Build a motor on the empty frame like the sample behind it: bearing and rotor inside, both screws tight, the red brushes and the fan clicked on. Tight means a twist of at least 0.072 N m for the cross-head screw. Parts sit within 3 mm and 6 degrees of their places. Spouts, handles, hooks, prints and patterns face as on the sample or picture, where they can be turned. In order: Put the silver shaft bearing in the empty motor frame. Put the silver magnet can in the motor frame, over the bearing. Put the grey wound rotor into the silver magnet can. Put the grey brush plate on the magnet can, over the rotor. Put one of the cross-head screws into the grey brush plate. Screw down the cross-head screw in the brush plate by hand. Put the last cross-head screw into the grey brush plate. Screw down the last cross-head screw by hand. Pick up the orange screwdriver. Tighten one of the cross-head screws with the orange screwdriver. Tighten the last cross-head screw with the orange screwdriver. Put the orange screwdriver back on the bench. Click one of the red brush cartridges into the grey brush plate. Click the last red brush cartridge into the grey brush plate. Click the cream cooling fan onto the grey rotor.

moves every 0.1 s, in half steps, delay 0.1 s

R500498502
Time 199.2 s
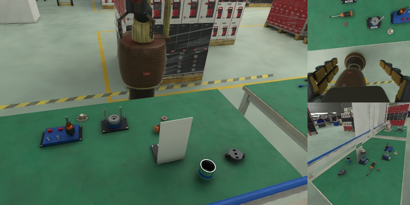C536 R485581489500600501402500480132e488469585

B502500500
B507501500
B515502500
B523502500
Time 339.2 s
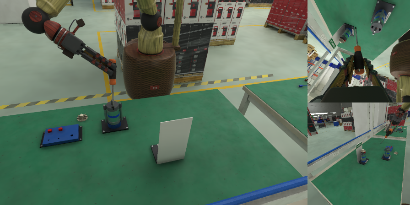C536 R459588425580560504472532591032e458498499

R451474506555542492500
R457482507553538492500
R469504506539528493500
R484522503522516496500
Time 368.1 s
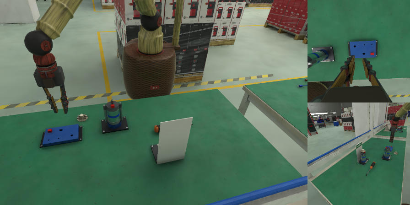C536 R404637413501600501403501475027e454512488

R425574490
R434572491
R458564495
R482552499
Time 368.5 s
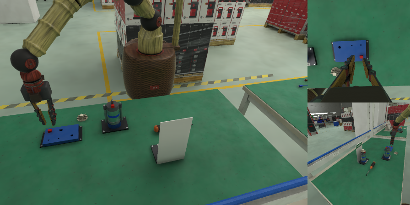C536 R391652411501600501403502474027e444527483

R498526500
R502508502
R502496502500500502500
hold
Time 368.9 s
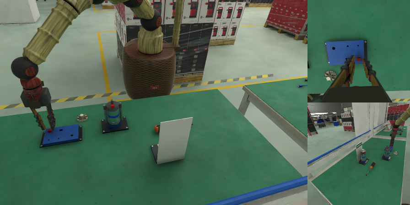C536 R390655411500600500403500474027e444529482

hold
R500506502
R502514502
R502520504
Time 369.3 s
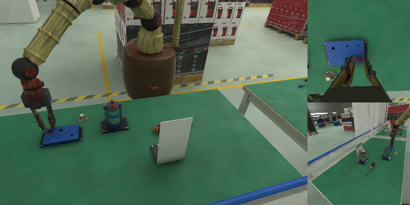C536 R390657410500600501403500474027e443530482

R502516502
hold
hold
hold
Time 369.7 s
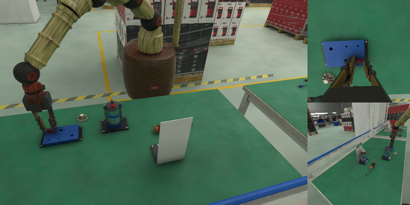C536 R390660410500600501403500474027e443532481

R502496504500500500481
hold
hold
hold
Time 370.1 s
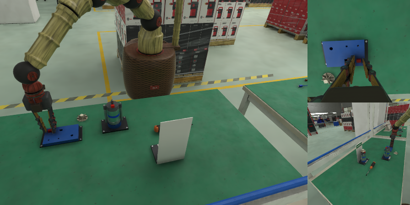C536 R390660411500600501403501474021e443532481

R502496502
hold
hold
hold
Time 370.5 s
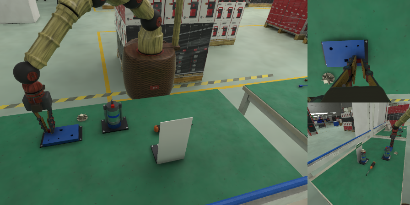C536 R390660411500600501403501474015e443532481

hold
hold
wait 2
R502476502
R504454502
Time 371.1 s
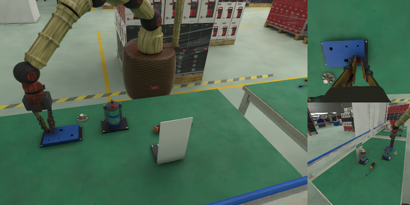C536 R390659411500600501403501474015e443531482

R508434503
R515432507
R529432512
R545436517500500500500
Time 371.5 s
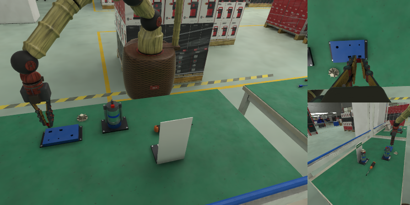C536 R393647411500600500403500474015e447522485

R570444523
R590452529
R604460534
R606464536
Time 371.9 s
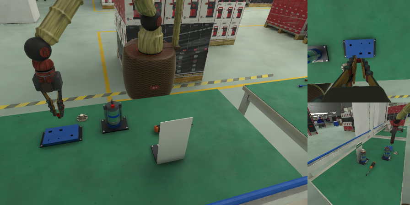C536 R409637417499600500403499474015e457508491

R604464536
R604464536
R604464534
R604466534
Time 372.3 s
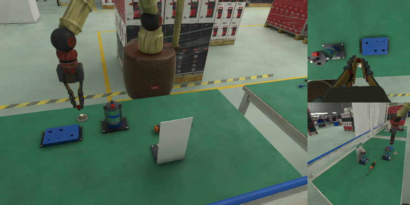C536 R430631423499600500403499474015e469496498

R604466534
R604466534
R602468534
R594476531
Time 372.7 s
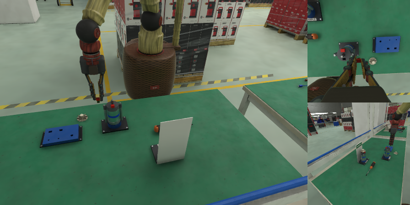C536 R450624430499600500403499474015e481488506

R566500523
R537520511
R512522505
hold
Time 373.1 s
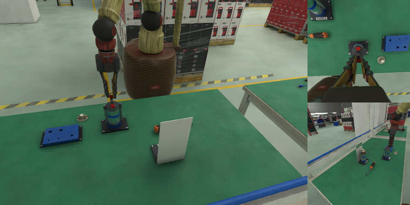C536 R459627433500600501403500474015e485487507

R500498502
hold
hold
hold
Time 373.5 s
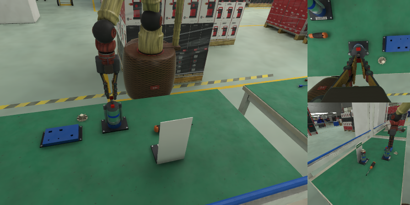C536 R459627433500600500403500474015e484487507

R502500502
R500504502
R502510502
R502512502
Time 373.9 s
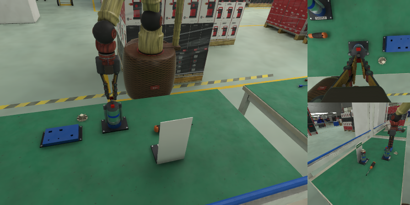C536 R459628433500600501403500474015e484487506

R502514502
R502514502
R500520502
R500524502
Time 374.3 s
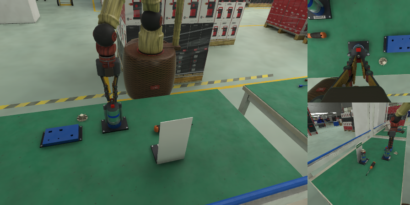C536 R459631433500600501403500474015e484489505

R500528502
R500534502
R500526502
hold
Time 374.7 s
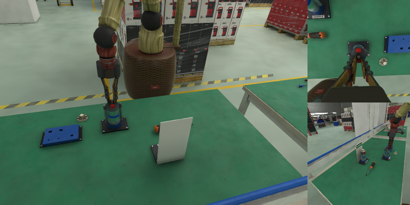C536 R459632433500600500403500474015e483490504

hold
R500510502
R500496504
R500494504
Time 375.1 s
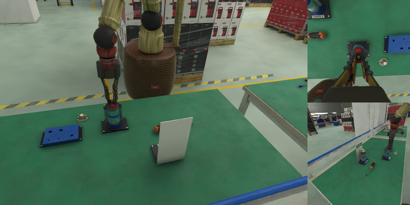C536 R459632433500600501403500474015e483490504

hold
hold
R500494502498500500512
R502496502
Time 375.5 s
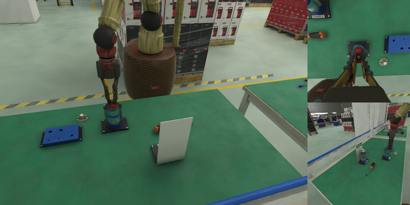C536 R459632433500600500403500474015e483489504

hold
Re499498484
hold
R502498502
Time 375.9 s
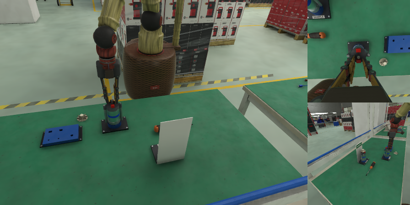C536 R459632433500600500403500474027e483489504

hold
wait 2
R502476502
R500452502
R492422503
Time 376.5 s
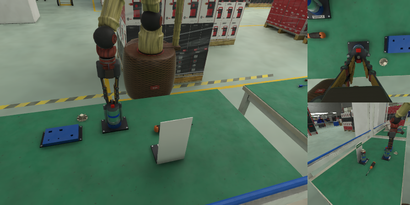C536 R459630433500600500403500474027e484487506

R477414508500500500509
R447438512
R420482518502500500500
R408532519
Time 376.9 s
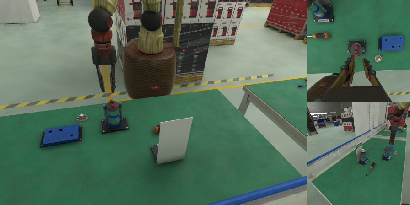C536 R454617434500600499403500474027e484483512

R411558515
R419574516
R424578518
R430582519
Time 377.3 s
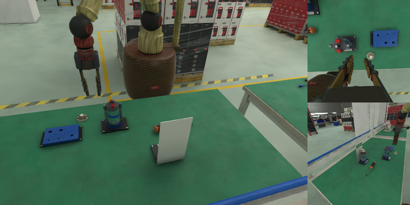C536 R434629437501600501403501474036e471491505

R433586517
R439588513
R447586512
R467570508
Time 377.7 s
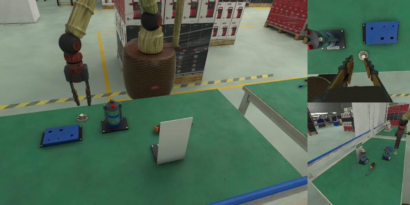C536 R422644439501600501403501474036e462499500

R486552505
R500528504
R504510504
hold
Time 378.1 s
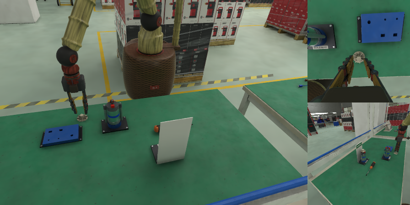C536 R418656440500600501403501474036e457506496

hold
hold
R500510500
R498524500500500500476
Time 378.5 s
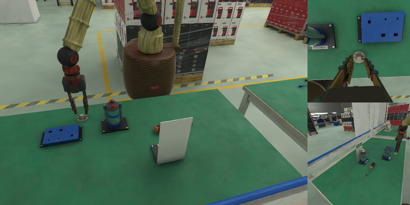C536 R418657440500600500403500474036e457507496

R500530502
R500524502
R502510502
hold
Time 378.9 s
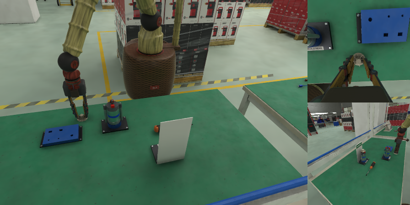C536 R417662440500600501403501474026e455510494

hold
R502496502500500500490
hold
hold
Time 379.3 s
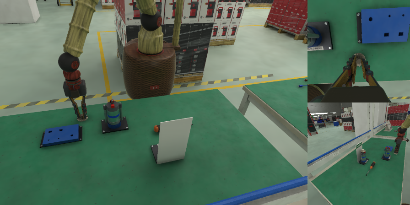C536 R418662440500600501403500474016e455510494

hold
hold
hold
R502476502
R502452502
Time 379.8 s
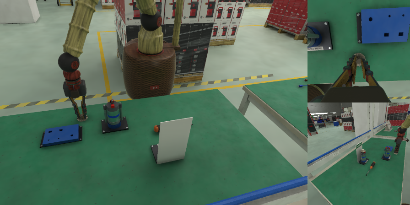C536 R418661440500600501403501474015e456510494

R506422500
R512404499
R522394496500502500500
R535394493
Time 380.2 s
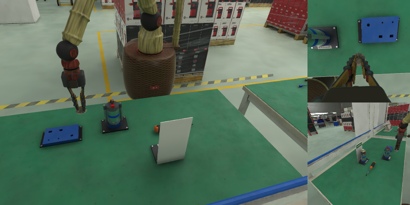C536 R420644439500600500403500475015e462499501

R551400488500504500500
R565410485500506500500
R582426480500506498500
R592442477500506498500
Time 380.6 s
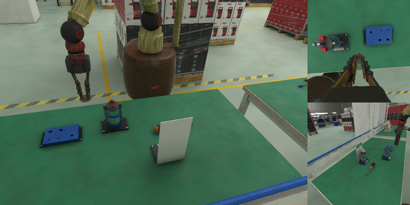C536 R432627436499600500402499478015e472489507

R600454476502506498500
R602462474500508498500
R600468474500508498500
R592478477500508498500
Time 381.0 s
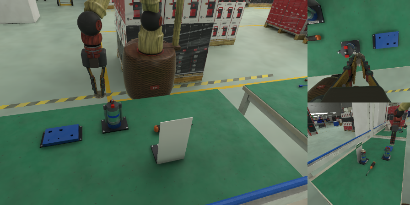C536 R451619430499600500401499483015e482485509

R565500485
R537520493
R512522499
hold
